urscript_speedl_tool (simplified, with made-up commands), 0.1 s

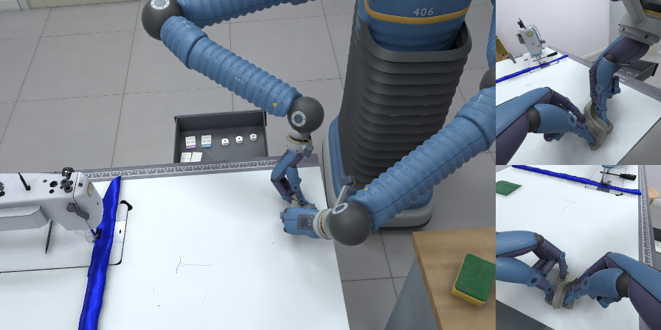R 81 1021 710, 39 78 -49, -90 45 1, 0, tips 16 26 145, 15 43 143, 6 38 69, -9 36 57. L 81 1024 669, 9 86 50, 99 -2 -13, 14, tips 15 -19 144, 15 -63 142, 6 -34 81, -9 -31 70. Camera 1148, -4 77 64, 100 5 0

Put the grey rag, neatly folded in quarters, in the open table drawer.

right: speedl(in_tool([0.000, 0.000, 0.000, 0.00, 0.00, 0.00]), a=5)
right: rq_move(255)
right: set_thumb([0.000, 0.000, 0.000])
right: set_index([0.000, 0.000, 0.000])
right: set_middle([0.000, 0.000, 0.000])
right: set_ring([0.000, 0.000, 0.000])
left: speedl(in_tool([0.000, 0.000, 0.000, 0.00, 0.00, 0.00]), a=5)
left: rq_move(211)
left: set_thumb([0.000, 0.000, 0.000])
left: set_index([0.000, -0.010, 0.001])
left: set_middle([0.000, 0.000, 0.000])
left: set_ring([0.000, 0.000, 0.000])
